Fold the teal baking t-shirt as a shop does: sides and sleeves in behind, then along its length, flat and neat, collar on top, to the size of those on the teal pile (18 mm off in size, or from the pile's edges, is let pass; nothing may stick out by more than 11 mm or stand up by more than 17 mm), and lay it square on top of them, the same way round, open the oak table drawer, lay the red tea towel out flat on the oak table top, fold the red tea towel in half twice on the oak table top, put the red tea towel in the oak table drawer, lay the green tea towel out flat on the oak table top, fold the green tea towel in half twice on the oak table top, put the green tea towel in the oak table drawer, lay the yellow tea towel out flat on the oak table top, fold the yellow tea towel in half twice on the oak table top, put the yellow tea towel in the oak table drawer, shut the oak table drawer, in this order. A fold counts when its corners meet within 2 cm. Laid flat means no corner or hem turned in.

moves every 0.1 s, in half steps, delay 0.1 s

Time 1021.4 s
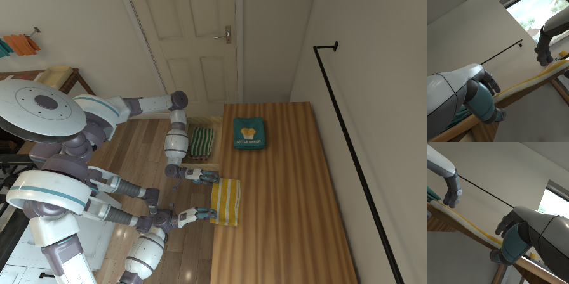C554 R463775328587549503549413502045t521526653i530591655m506592655e362736224 L464776377582554482447584511046t521475653i530408654m506408654e413721494

R502506501500500481500t500503500i500497500m500497500 L501502498499500487500t500498501i500503501
R502504501500500488500m500498500 L503500499i500504500m500505500
R503504499499502490500t500508498i500494499m500496499 L503500499498500499500t500497500i500504500m500505500
R502502501501502491500t500502500i500498500m500498500 L504502500t500496500i500505500m500505500
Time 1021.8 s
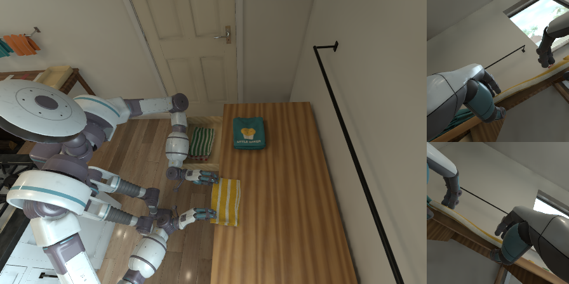C554 R463776328593537503537407501039t522529653i530587655m506588655e362739227 L464776377586547481455588510038t522471653i530413655m506413654e414723492

R502502501500500496500t500503500i500496500m500495500 L506502499t500495500i500504500m500505500
R504502500i500497501 L506502499502500501500t500495500i500505500m500505500
R506502499501500503500t500503500i500496500m500495500 L506502499t500496500i500505500m500505500
R506500499500500504500t500503500i500495500m500495500 L506500499t500496500i500505500m500505500
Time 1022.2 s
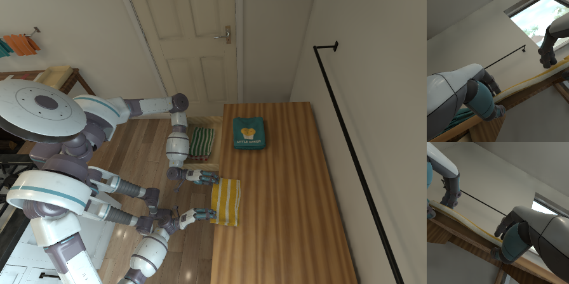C554 R464776329594533503533406501030t522533653i530583655m506584654e363741228 L465777376586547481454588510028t522466653i530418655m506419654e414723492

R503496499500500504500t500503500i500494500m500495500 L506500499t500496500i500505500m500505500
R503496499500500504500t500504500i500495500m500495500 Lt499496500i500505500m500505500
R502494501500500507500i500494500m500495500 L503498499499500502500t499495500i500504500
R502492501501500510500t500503500i500494500m500495500e505486492 Lt500495500i500505500m500504500
